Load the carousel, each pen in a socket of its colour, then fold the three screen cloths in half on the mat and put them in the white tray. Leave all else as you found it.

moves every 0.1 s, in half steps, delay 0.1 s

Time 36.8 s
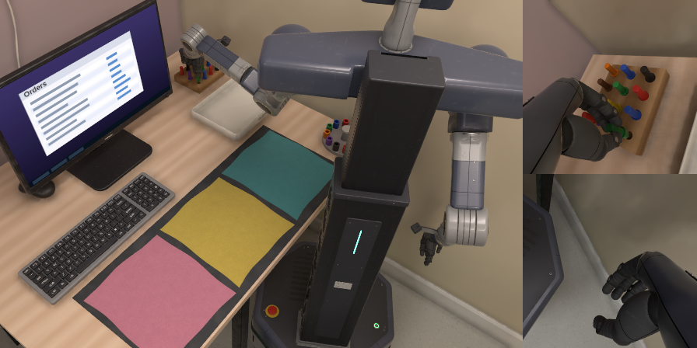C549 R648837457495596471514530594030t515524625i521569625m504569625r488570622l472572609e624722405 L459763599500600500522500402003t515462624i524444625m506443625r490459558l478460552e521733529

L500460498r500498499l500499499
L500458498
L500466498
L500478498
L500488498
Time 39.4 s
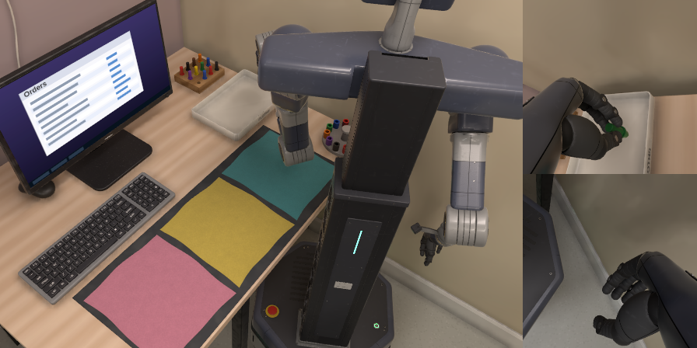C549 R648837457495596471514530595030t515524625i521569625m504569625r488570622l472572609e624722405 L527745566500600503490503401002t515461624i524444625m506443625r490457556l478458551e535750487

L589502460502516498500
L589502460500516498500
L589504458500514498500
L585506459502512498500
L575512462502510498500
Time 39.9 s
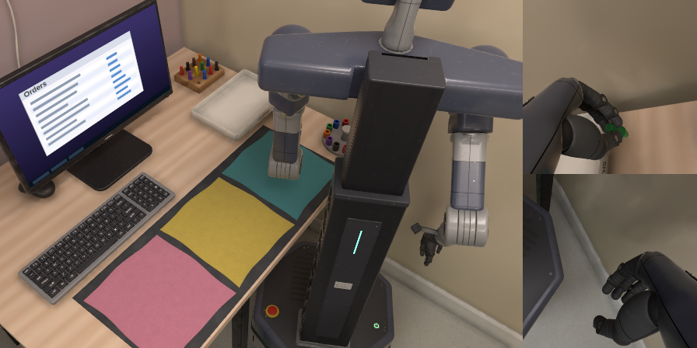C549 R649837457495596471514530595030t515524625i521569625m504569625r488570622l472572609e624722405 L550745556501600504477504403002t515461624i524444625m506443625r490457556l478458551e528751479

L563518462500506500500
L553524464
L546528467500502498500
L534532473
L525532480t500492497r500499499
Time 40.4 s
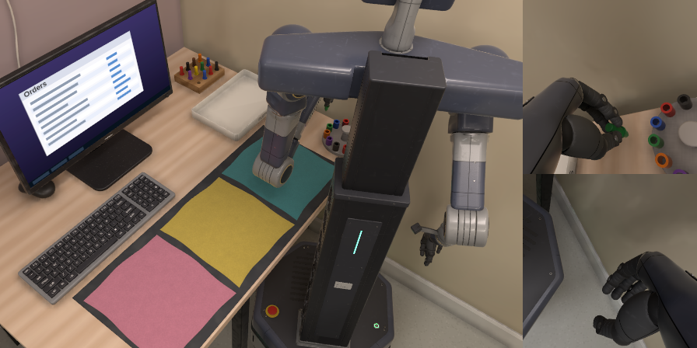C549 R649837457495596471514530595030t515524625i521569625m504569625r488570622l472572609e624722405 L568752545502600504472505404002t515461624i524444625m506443625r490457556l478458551e517750473

L514532488t500494498i499505499m500504499
L505530495
L502522498t500493498i499504499r499500500
L500512500m500504498
L500506500
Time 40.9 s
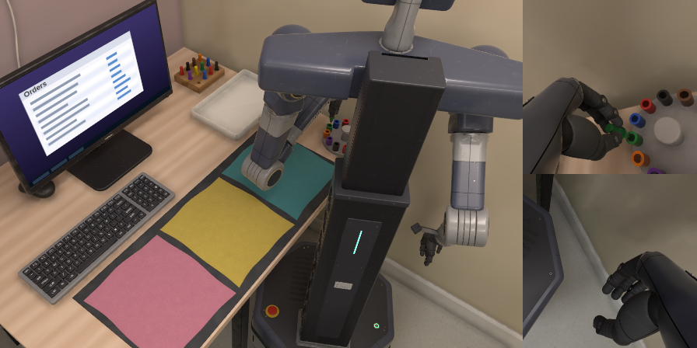C549 R648837457495596471514530595030t515524625i521569625m504569625r488570622l472572609e624722405 L571759543502600504472505404003t515462625i524445626m506443625r490457556l478458551e512749471

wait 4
L498500500
hold
L498500500
hold
hold
L498502500
L498504500500500502500
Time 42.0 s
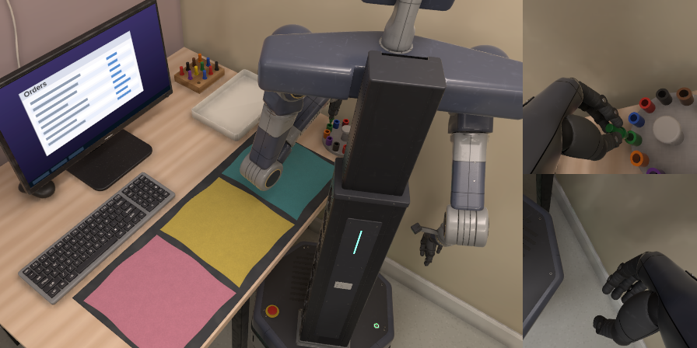C549 R649837457495596471514530595030t515524625i521569625m504569625r488570622l472572609e624722405 L571760543502600504472505404003t514462625i524445626m506443625r489457556l478458551e511749471

L500508502498500502500
L502512502498500502500
L500512502
L498512500t501492497
L498512498
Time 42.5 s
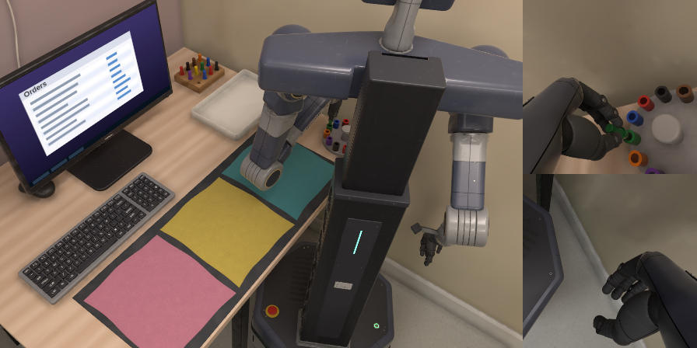C549 R649837457495596471514530595030t515524625i521569625m504569625r488570622l472572609e624722405 L571762543501600503472504404003t514462625i524445626m506443625r489457556l478458551e511749471

L500512498
L500510500e488498502
L500510500
L500512500
L500512500
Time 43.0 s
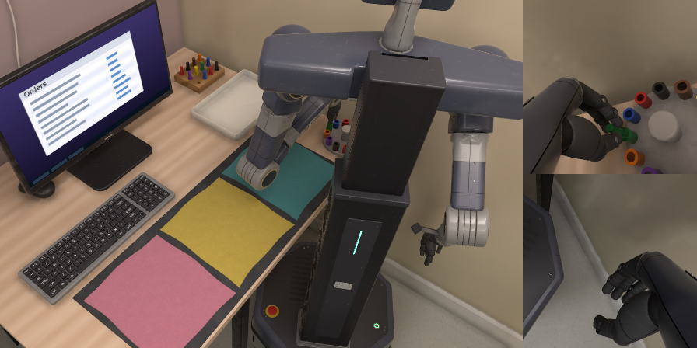C549 R649837457495596471514530595030t515524625i521569625m504569625r488570622l472572609e624722405 L571765543501600503472503404003t515462624i524445626m506443625r489457556l478458551e509749470

L500508500
hold
hold
hold
Lt501496499i499502499m500502499
Lt500501500i500501500m500501500
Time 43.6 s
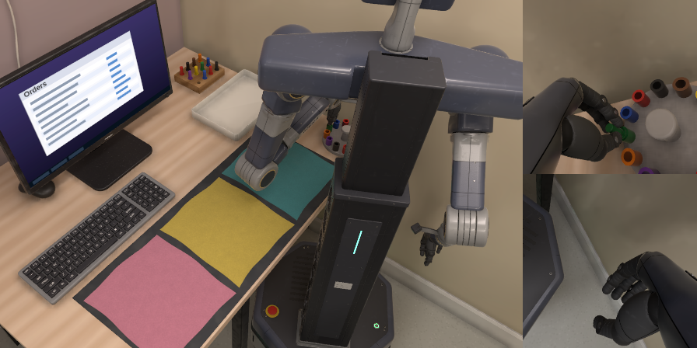C549 R649837457495596471514530595030t515524625i521569625m504569625r488570622l472572609e624722405 L571767543501600503472504404003t515462624i524445626m506443625r489457556l478458551e508748470

Lt500502500i500498500m500498500
Lt500503500i500497500m500497500
Lt500503500i500496500m500495500
Lt500506500i500492500m500493500r500501502l500501501
Li500494500m500496500r500500504l501503503
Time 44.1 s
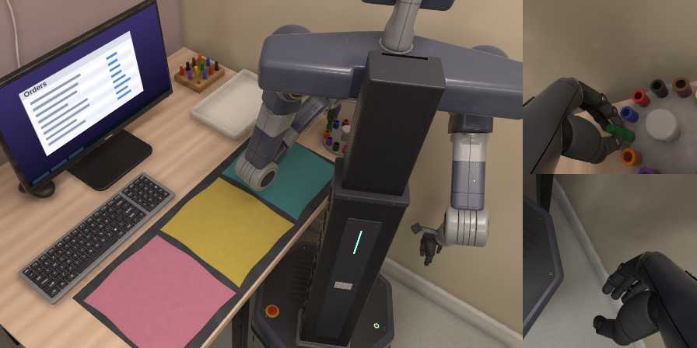C549 R649837457495596471514530595030t515524625i521569625m504569625r488570622l472572609e624722405 L571767543501600503472504404011t515466624i524441626m506439625r489457556l478458551e508748470

Lr500501505l501502505
Lr501503505l501501503
Lr501503504l500500502
L498498498r500502503l500500502
L498492498r500499503
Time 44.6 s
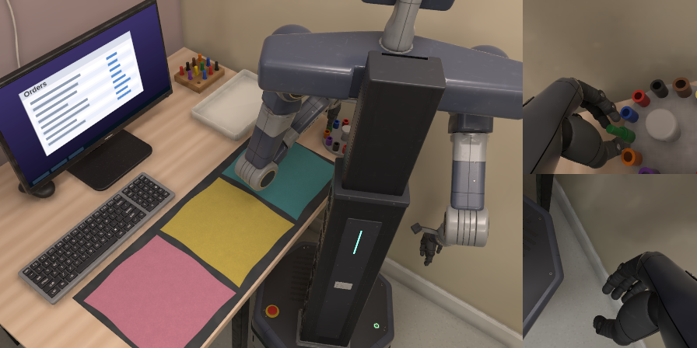C549 R649837457495596471514530595030t515524625i521569625m504569625r488570622l472572609e624722405 L571767543501600503472504404019t515470624i524436626m506436625r490460563l478461555e508748470

L500484500r500500502
L500474500r500500502l501500502
L500470500r500500501
L500468500
L500472500l500500501
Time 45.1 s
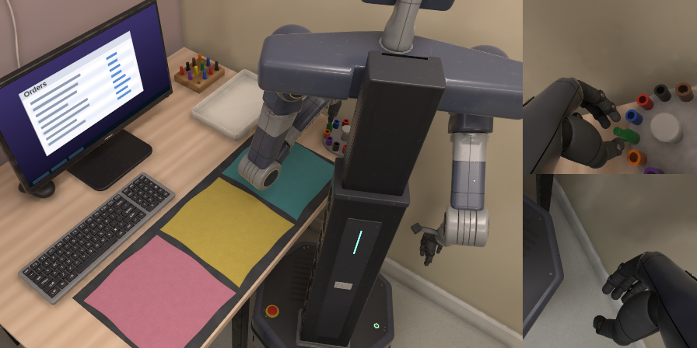C549 R649837457495596471514530595030t515524625i521569625m504569625r488570622l472572609e624722405 L571761543501600504472504404019t515470624i524436626m506436625r490460566l479461558e512749472

L498480500l500500501
L498488500
hold
hold
hold
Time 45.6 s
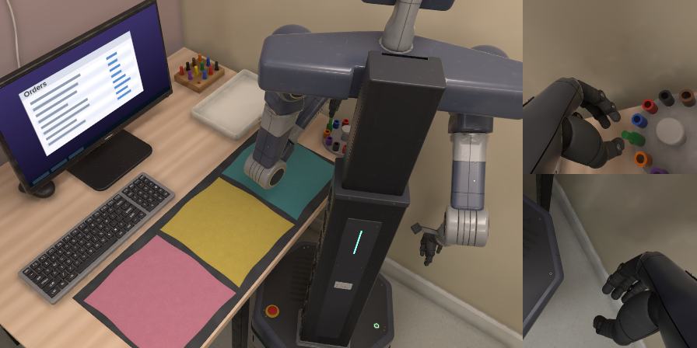C549 R649837457495596471514530595030t515524625i521569625m504569625r488570622l472572609e624722405 L571757543501600503472504404019t515470624i524436626m506436625r490460566l479461559e514750473

L491496505
L476494516
L457490527
L443486535
L432484543500498500500
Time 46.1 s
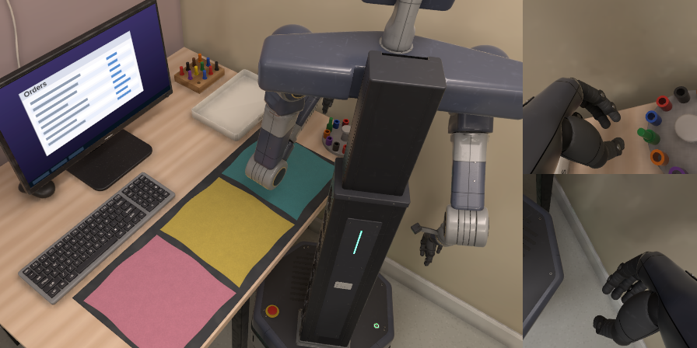C549 R649837457495596471514530595030t515524625i521569625m504569625r488570622l472572609e624722405 L564756548501600503472503404019t515470624i524436626m506436625r490460566l479461559e515750472

L426486546500496500500
L424490544500492500500
L420494544500488500500
L416496545500482500500
L414498545498478500500
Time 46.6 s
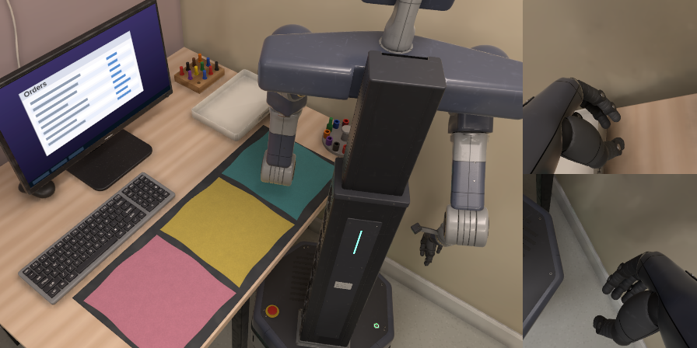C549 R649837457495596471514530595030t515524625i521569625m504569625r488570622l472572609e624722405 L543753560501600503479503402019t515470624i524436626m506436625r490460566l479461559e523751474

L412500546498478500500
L412500546500478502500
L414500545500478502500e544492562
L414500545498478500500e541486571
L414498545498478500500e529482574
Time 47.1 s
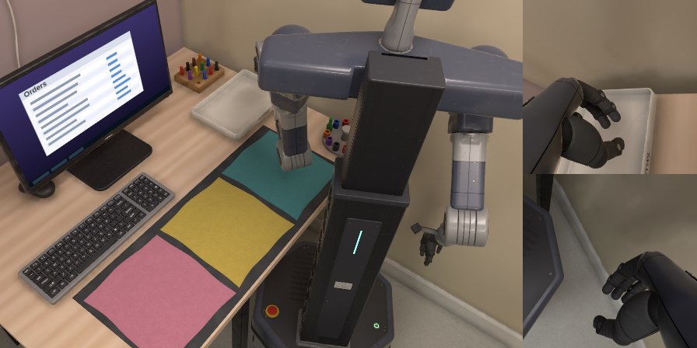C549 R648837457495596471514530594030t515524625i521569625m504569625r488570622l472572609e624722405 L516753574501600501502501400019t515470624i524436626m506436625r490460566l479461559e537749492

L412498546500478502500e519478574
L412500546500478502500
L414500545500478502500
L414498545500478502500
L416500545500480502500
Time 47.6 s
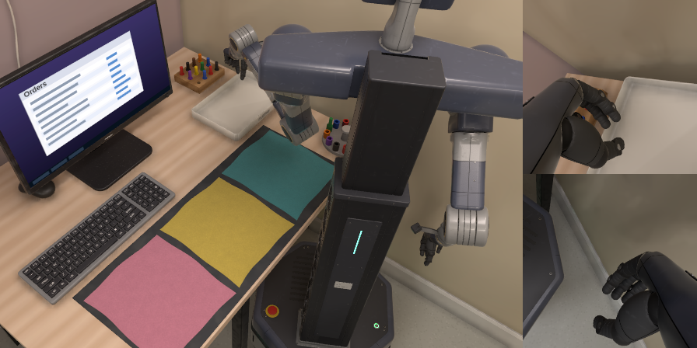C549 R648837457495596471514530595030t515524625i521569625m504569625r488570622l472572609e624722405 L492753587501600500522500403019t515470624i524436626m506436625r490460566l479461559e539742513

L422504544500484502500
L428508543500488502500
L436512542
L442516543
L445520541
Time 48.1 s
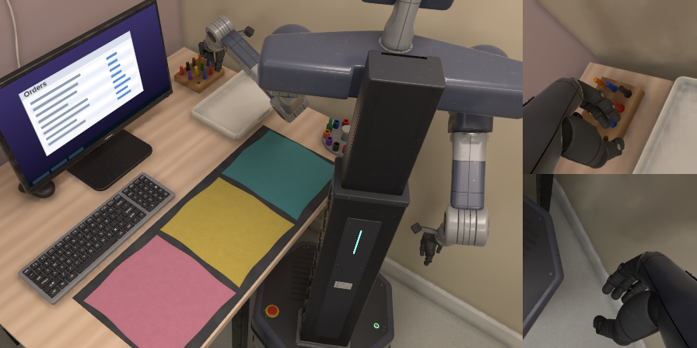C549 R648837457495596471514530594030t515524625i521569625m504569625r488570622l472572609e624722405 L473756599500600499531499405019t515470624i524436626m506436625r490460566l479461559e531734527

L451520538
L466522527
L480524517
L491528507
L498528500e504504497
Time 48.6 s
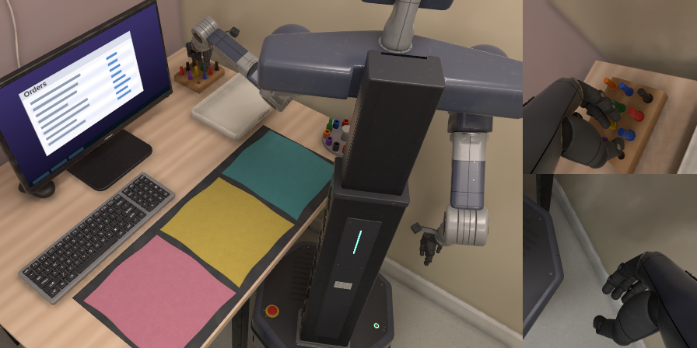C549 R648837457495596471514530594030t515524625i521569625m504569625r488570622l472572609e624722405 L464762606500600500531500405019t515470624i524436626m506436625r490460566l479461559e525731532

L502528498
L504524497
L502518498
L500512498
hold
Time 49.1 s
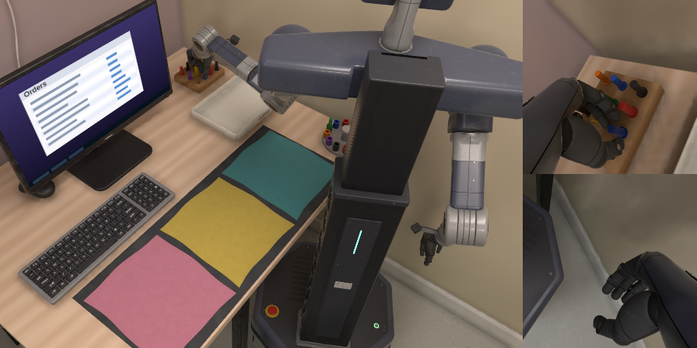C549 R648837457495596471514530594030t515524625i521569625m504569625r488570622l472572609e624722405 L464769606500600500531500405019t515470624i524436626m506436625r490460566l479461559e526732530

hold
L502498500t500496500i499505500m501503500
Lt500495500i499506500m501504500
Li500506500m500504500
Lt500495500i500506500m500505500
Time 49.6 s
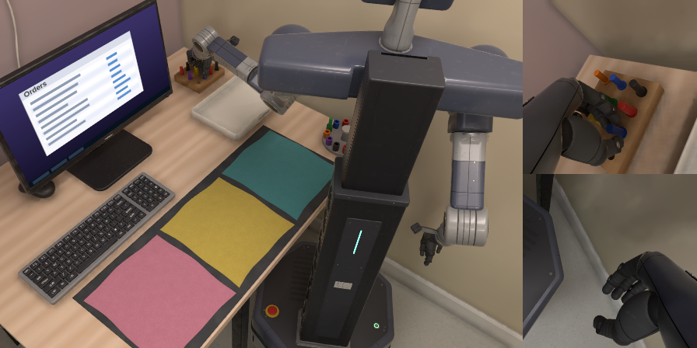C549 R648837457495596471514530594030t515524625i521569625m504569625r488570622l472572609e624722405 L464769606500600500531500405011t515466624i523441626m507440625r490460566l479461559e526732530

Lt500496500i500506500m500505500
Lt500496500i500506500m500505500
Lt500499500i500502499m500501500
Lt501494498i499503498m500501499r500500499
Lt501489496i499504498m500503498r500500497l500500498
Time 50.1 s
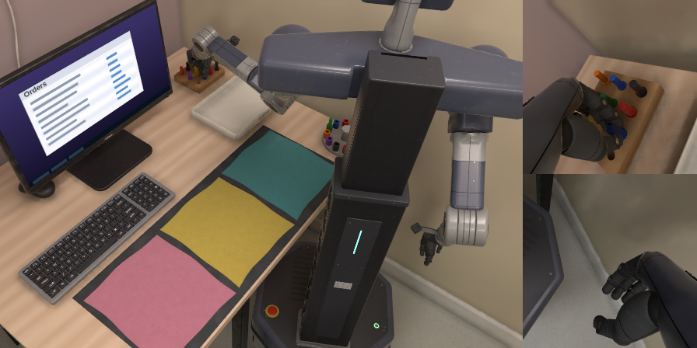C549 R648837457495596471514530594030t515524625i521569625m504569625r488570622l472572609e624722405 L464769606500600500531500405005t514465625i524445626m506443626r490460566l479461559e526732530

Lt502487495i498506498m499505497l501500497
Lt502489496r500500497
Li498507498m499506498r500500497l501499497
Lt501490497m500506498r500500497
Lr500500497l500500498
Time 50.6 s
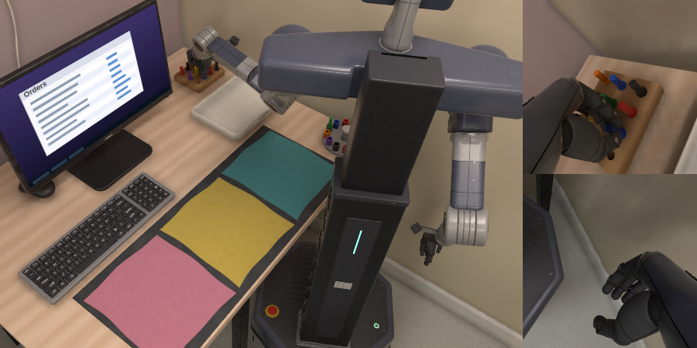C549 R648837457495596471514530594030t515524625i521569625m504569625r488570622l472572609e624722405 L464769606500600500531500405003t515462624i524446626m506443625r490460561l479460555e526732530

Lr500500497l500500498
hold
Lr500499498l500499498
L501498496
hold
Lr499499499l500499499
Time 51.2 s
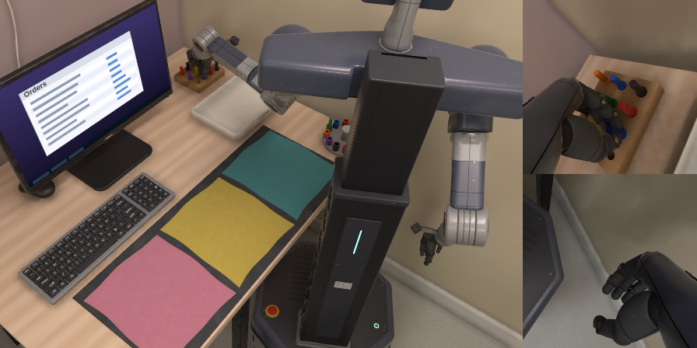C549 R648837457495596471514530594030t515524625i521569625m504569625r488570622l472572609e624722405 L464769606500600500531500405003t515463624i524446626m506444625r491459558l479459552e526732530

hold
hold
L500494498r500499499
L500488498
L500480498
L500472498
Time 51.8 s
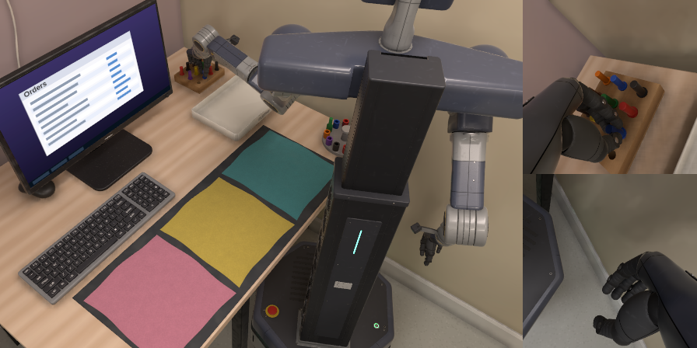C549 R648837457495596471514530594030t515524625i521569625m504569625r488570622l472572609e624722405 L464768606500600500531500405003t515463624i524446626m506444625r490458556l478458551e526732530

L502464498
L502456498
L503448495
L509444491
L525452480
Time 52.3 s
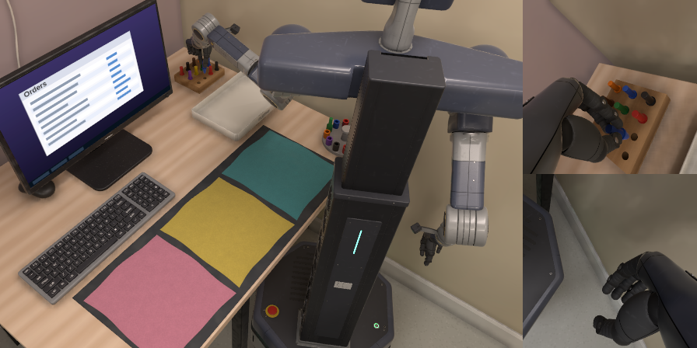C549 R648837457495596471514530594030t515524625i521569625m504569625r488570622l472572609e624722405 L465756605500600500531500405003t515463624i524446626m506444625r490458556l478458551e526730533

L542464467
L558476455
L567484449e543528463
L573488449e544528455
L577490450498502498500e537530450
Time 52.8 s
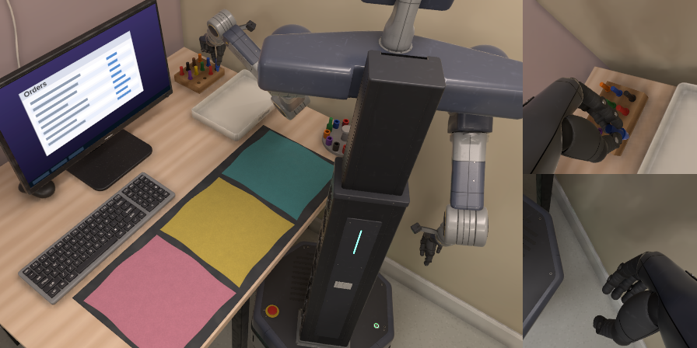C549 R648837457495596471514530594030t515524625i521569625m504569625r488570622l472572609e624722405 L479749595499600501531501405003t515463624i524446626m506444625r490458556l478458551e534734527

L582496453498506498500e532530443
L588500456500510498500e527530437
L593500460500510498500e522530434
L593502460498510500500e514528433
L595502461498510500500e506524432
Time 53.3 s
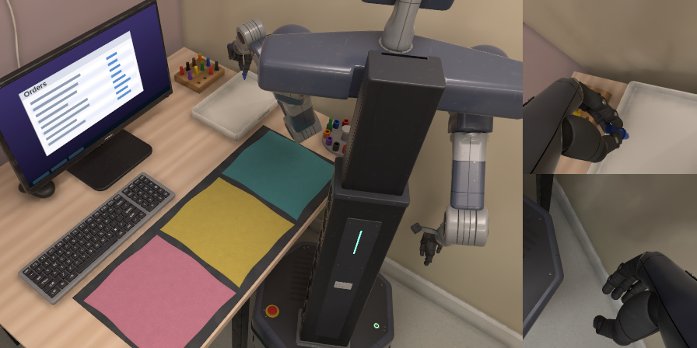C549 R648837457495596471514530595030t515524625i521569625m504569625r488570622l472572609e624722405 L503748583500600500525501403003t515463624i524446626m506444625r490458556l478458551e542743510

L595502461500510498500e498522434
L593504460500512498500e490518437
L593504462498512498500
L593502462498510498500
L593502462500510498500
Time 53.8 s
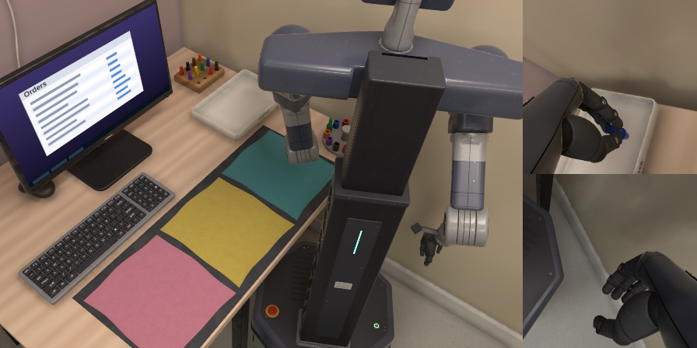C549 R649837457495596471514530595030t515524625i521569625m504569625r488570622l472572609e624722405 L529749573500600500515500401003t515463624i524446626m506444625r490458556l478458551e541749492

L593502462500510498500
L593502462500510500500
L593502462500510500500
L589502462498510498500
L581502461498508498500
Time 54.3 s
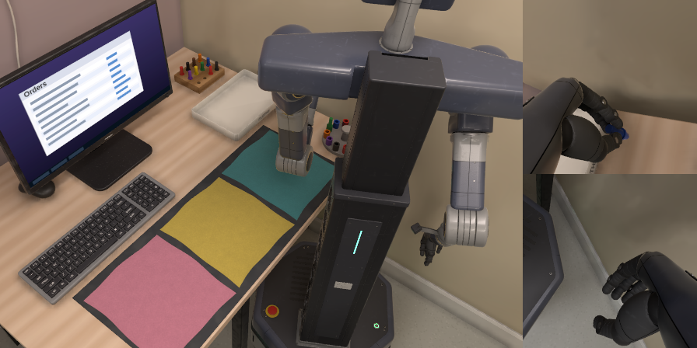C549 R649837457495596471514530595030t515524625i521569625m504569625r488570622l472572609e624722405 L557749561500600500505500400003t515463624i524446626m506444625r490458556l478458551e535750483

L575502460500506500500
L563502460500504500500
L553504460
L545506465
L538510470
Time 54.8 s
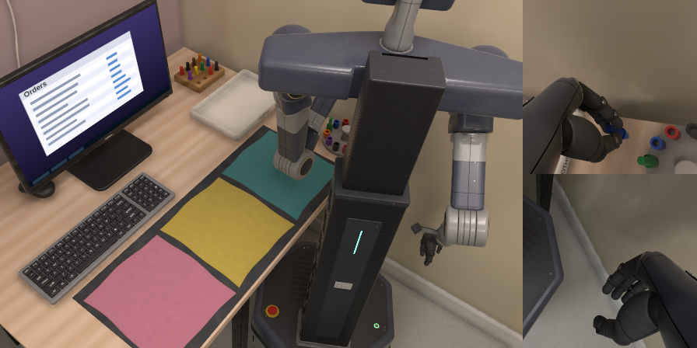C549 R649837457495596471514530595030t515524625i521569625m504569625r488570622l472572609e624722405 L574750551500600500502500400003t515463624i524446626m506444625r490458556l478458551e535751481

L523520480
L511528490
L504530497
L500530500
L498524500
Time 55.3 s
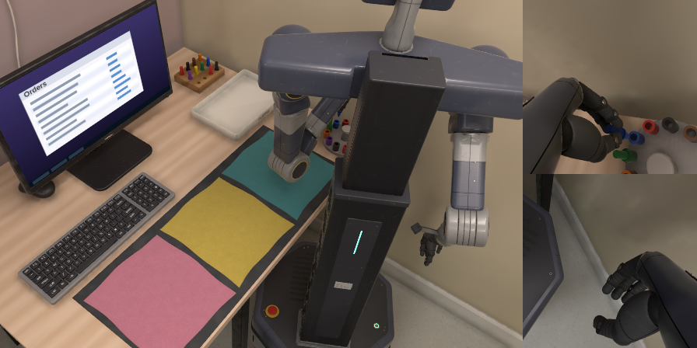C549 R649837457495596471514530595030t515524625i521569625m504569625r488570622l472572609e624722405 L578758548500600500502500400003t515463624i524446626m506444625r490458556l478458551e530751480

L498514498
L498506498
L500502500
hold
hold
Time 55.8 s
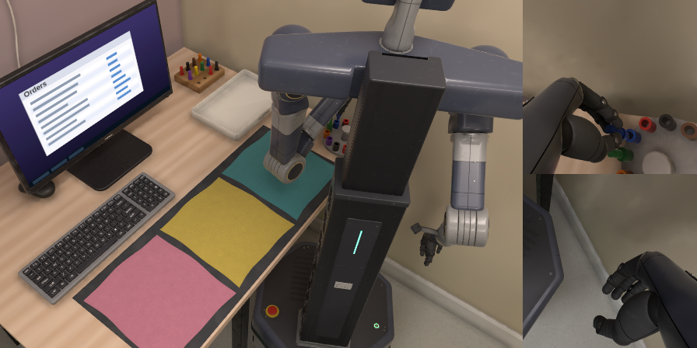C549 R649837457495596471514530595030t515524625i521569625m504569625r488570622l472572609e624722405 L578760548500600500502500400003t515463624i524446626m506444625r490458556l478458551e528751479

hold
hold
L498500500
L496500501
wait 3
L500502500502500500500
L500504500504500501500t500490497i499505498m500506497r500499499
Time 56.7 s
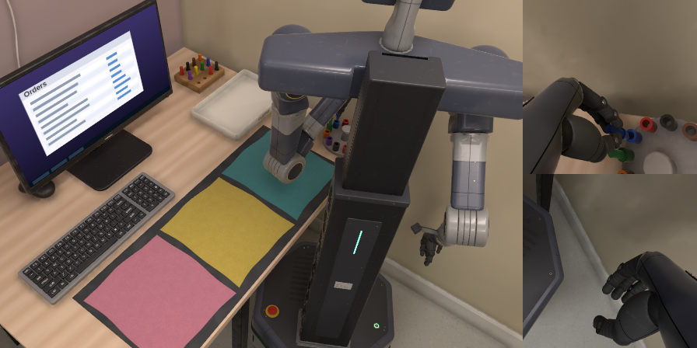C549 R649837457495596471514530595030t515524625i521569625m504569625r488570622l472572609e624722405 L577760548500600500502500400003t515463624i524446626m506444625r490458556l478458551e528751479

L500508500509500503500
L502512500511500504500
L502514498509500503500
L500512500
L498512500
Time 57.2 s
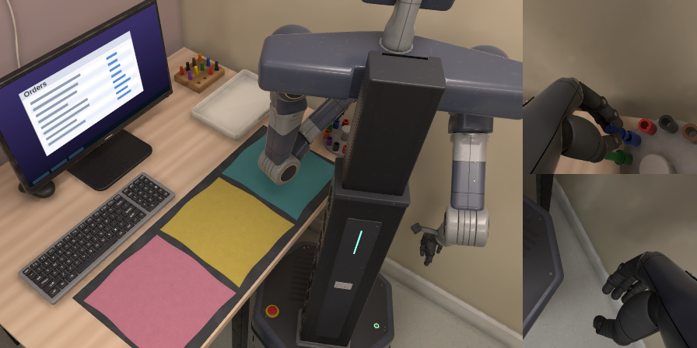C549 R649837457495596471514530595030t515524625i521569625m504569625r488570622l472572609e624722405 L578763548498600507502507400003t514463624i524447626m506444625r490457556l478458551e524751478

L500512500
L500512500
L498512498
L498510498
L500510500
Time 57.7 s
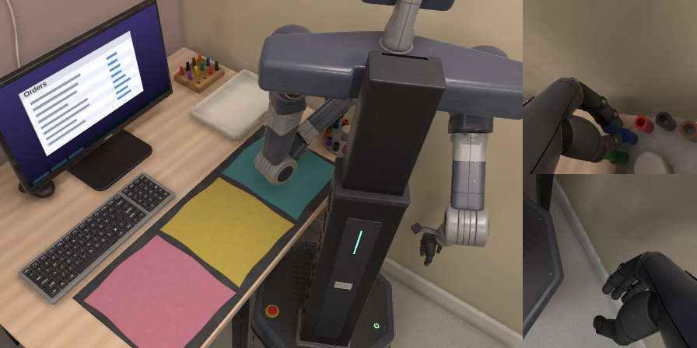C549 R649837457495596471514530595030t515524625i521569625m504569625r488570622l472572609e624722405 L577766548498600507502507400003t514463624i524447626m506444625r490457556l478458551e521751477

L500508500
hold
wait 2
Lt501494498i499502499m500503498
Lt501500500i500501500m500501500
Lt500502500i500499500m500499500
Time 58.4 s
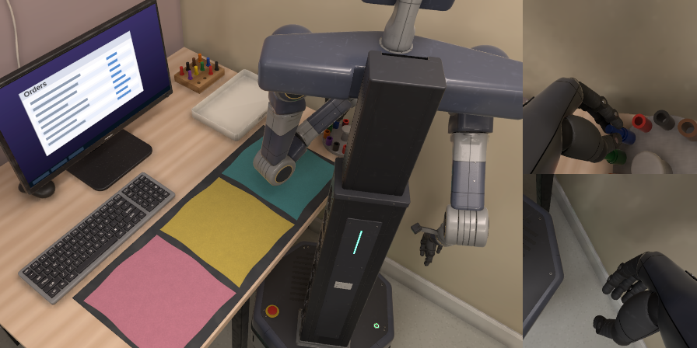C549 R649837457495596471514530595030t515524625i521569625m504569625r488570622l472572609e624722405 L578767548498600507502507400003t514463624i524446626m507443625r490457556l478458551e521751477

Lt500503500i500497500m500497500
Lt500503500i500496500m500496500
Lt500506500i500489500m500493500r500501502l500501502
Lt500504500i500492500m500495500r500503503l500501504
Lr500502506l500501503
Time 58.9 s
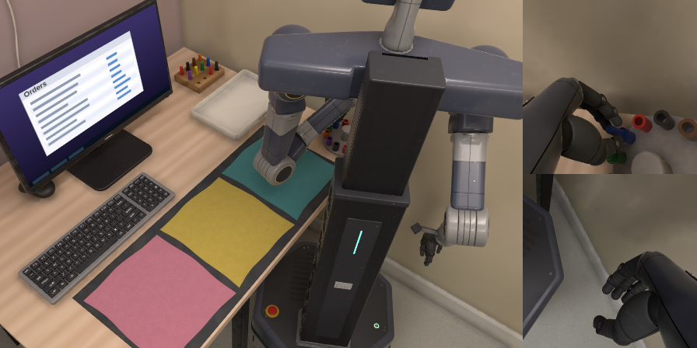C549 R649837457495596471514530595030t515524625i521569625m504569625r488570622l472572609e624722405 L578767549498600507502507400016t514469624i524439626m507438625r490458557l478459552e521751477

Lt501501500i500499500r500501504l501501505
Lt501500500
Lr500499504l501501504
Ll500500502
Lr500500502
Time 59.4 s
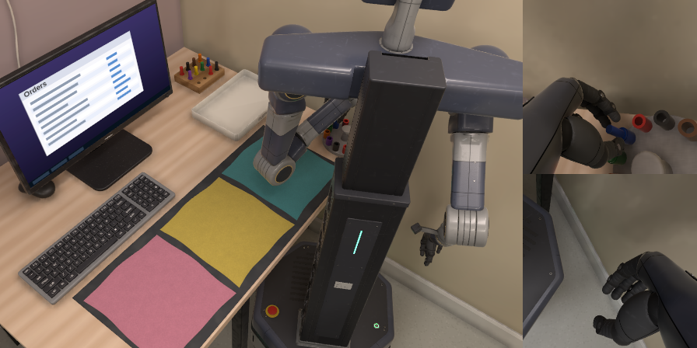C549 R649837457495596471514530595030t515524625i521569625m504569625r488570622l472572609e624722405 L578767549498600507502507400019t515470624i524436626m507436625r490459563l479461558e521751477

Lr500500502l500500501
Lr500501501
L500498500
L500492500
L498480500
L496470501
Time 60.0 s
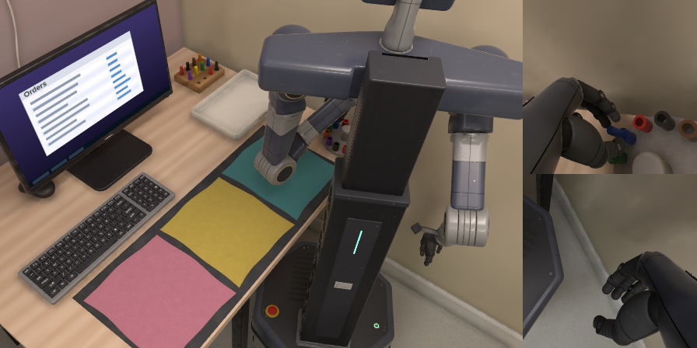C549 R649837457495596471514530595030t515524625i521569625m504569625r488570622l472572609e624722405 L578766549498600507502507400019t515470624i524436626m507436625r490460566l479461560e521751477

L487464506
L474464514
L457468523
L440474531
L429478537
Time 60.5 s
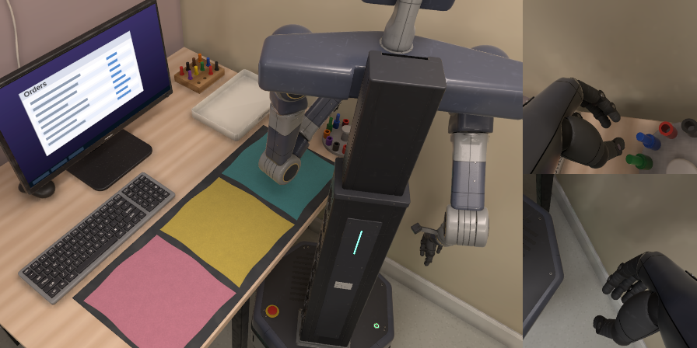C549 R649837457495596471514530595030t515524625i521569625m504569625r488570622l472572609e624722405 L568756554498600507502507400019t515470624i524436626m507436625r490460566l479461560e524751478

L425480540500498500500
L421484542500496500500
L420490544498494500500
L416494545498492500500
L416498547500490498500
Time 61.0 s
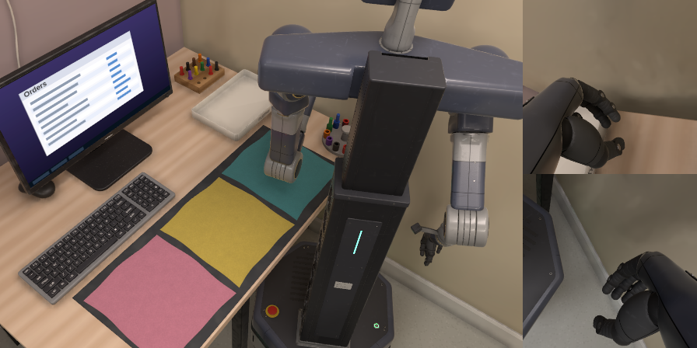C549 R649837457495596471514530595030t515524625i521569625m504569625r488570622l472572609e624722405 L549753564498600505505505400019t515470624i524436626m507436625r490460566l479461560e527751478

L414500547500490498500e543496528
L414500547498488500500e551492541
L416500547498488500500
L412498548498488500500
L414498547500490500500
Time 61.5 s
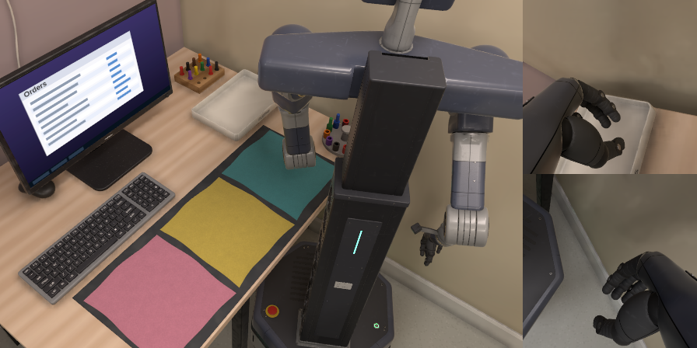C549 R649837457495596471514530595030t515524625i521569625m504569625r488570622l472572609e624722405 L523753579499600503516503401019t515470624i524436626m507436625r490460566l479461560e541749492

L414500547500490500500
L414500547498490498500
L414498547498488498500
L414498547500488500500
L416500547500490502500e489466572
